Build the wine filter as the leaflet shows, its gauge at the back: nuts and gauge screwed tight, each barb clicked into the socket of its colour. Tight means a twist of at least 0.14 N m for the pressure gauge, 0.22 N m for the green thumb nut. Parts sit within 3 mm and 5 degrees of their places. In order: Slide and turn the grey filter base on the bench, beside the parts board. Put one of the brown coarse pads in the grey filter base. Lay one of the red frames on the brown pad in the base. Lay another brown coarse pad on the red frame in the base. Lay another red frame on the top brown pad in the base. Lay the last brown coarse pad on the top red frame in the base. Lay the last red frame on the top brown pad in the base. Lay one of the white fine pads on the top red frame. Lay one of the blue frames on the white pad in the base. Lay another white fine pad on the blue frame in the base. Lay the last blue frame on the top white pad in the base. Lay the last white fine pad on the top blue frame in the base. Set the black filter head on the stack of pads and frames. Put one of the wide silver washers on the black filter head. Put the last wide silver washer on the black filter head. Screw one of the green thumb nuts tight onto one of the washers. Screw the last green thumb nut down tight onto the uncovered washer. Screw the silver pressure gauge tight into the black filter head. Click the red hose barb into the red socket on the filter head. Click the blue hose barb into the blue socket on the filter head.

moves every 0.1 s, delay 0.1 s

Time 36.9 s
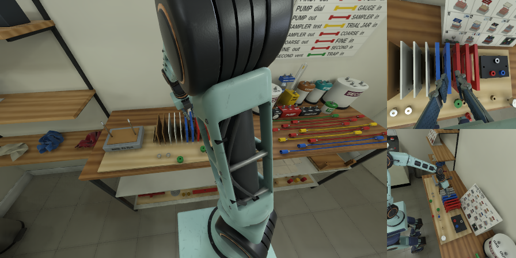C546 R503607387516596524593477528020e508503295

R548504519485514513500
R536504515489510509500
R523503509493507505500
R510501503497503502500
hold
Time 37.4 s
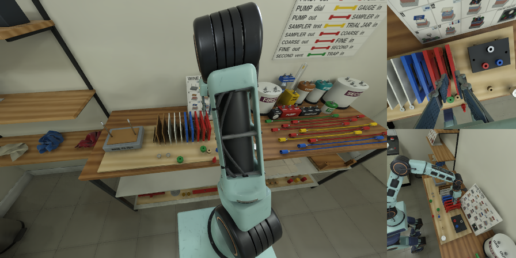C546 R523609395501600501599499511020e514510312

hold
R500501500
hold
hold
R501504500
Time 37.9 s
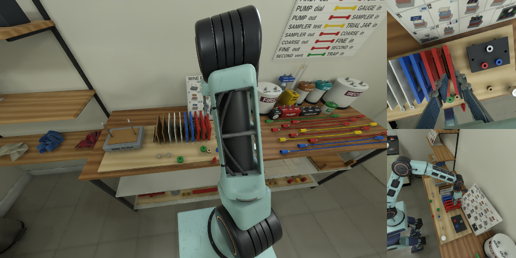C546 R523609395501600501599499512020e514510312

R501509500500501500500e496504503
R500516500e495505506
R500521500
R501524500
R501523500499500500500
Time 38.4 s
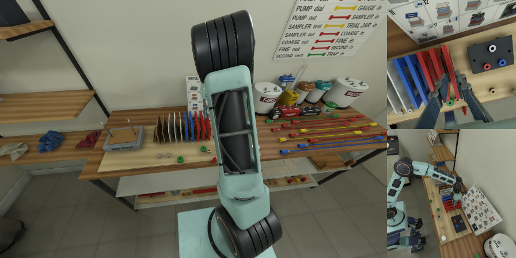C546 R523617395501600501599499511020e513512315

R500518500
R500512500
R500506500
hold
hold
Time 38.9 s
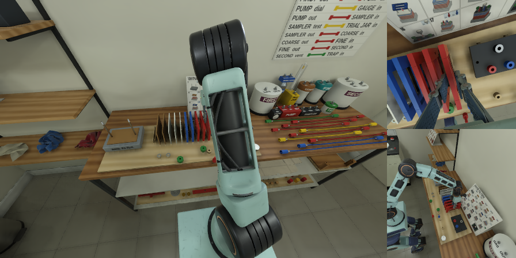C546 R523624395501600500599499511020e512514317

R500500500500500500480
hold
hold
hold
hold
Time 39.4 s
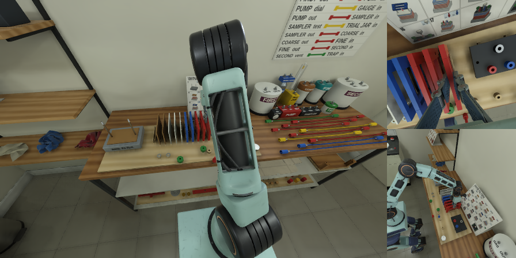C546 R523624395501600500599499511011e512514317

hold
hold
hold
R500491500
R500480500
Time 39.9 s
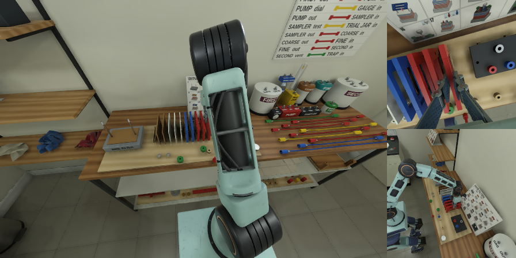C546 R523623395501600500599499511010e512514317

R500465500501499500500
R498453499501499499500
R492445498503497498500
R486445496505495496500
R477453494509492492500
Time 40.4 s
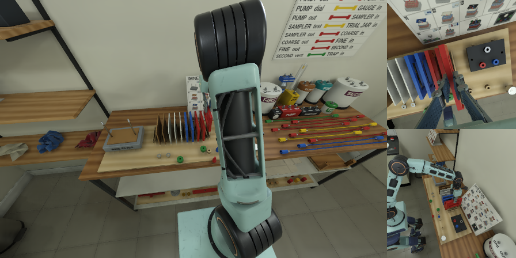C546 R520598394504600505599495515010e514506305

R468464491513488489500
R459478489517484486500
R454489488520482484500
R450497487522481483500
R448502486522480483500
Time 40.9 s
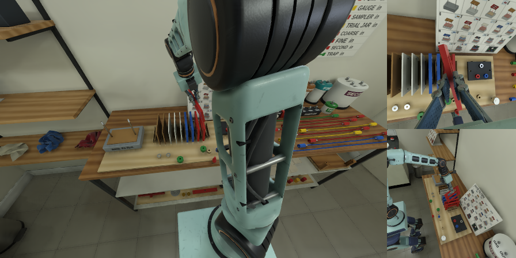C546 R498587388523588542585461535010e513498282

R448505487521480483500
R448506488521480483500
R448506488522480483500e472506487
R448506487522480483500e464510487
R448505487522480483500e459514488
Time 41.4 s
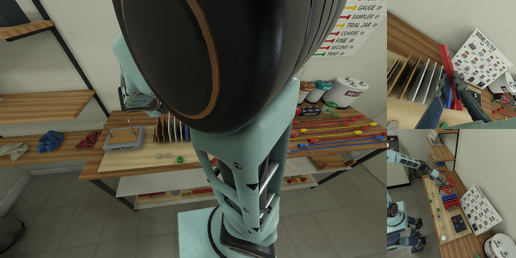C546 R469590381523554581551422537010e502500273

R448506487522480483500e453518488
R447506487522480484500e450524487
R447506486522480484500
R447506486521481484500
R446507486518483486500
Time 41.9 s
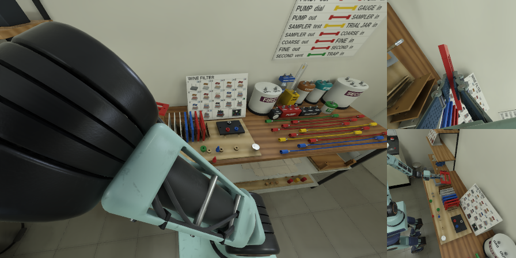C546 R440593373499511599513401511010e475514266

R445508485513487489500
R444508484509492493500e470530487
R445508484504496497500e476526489
R446509485e481524493
R455511488
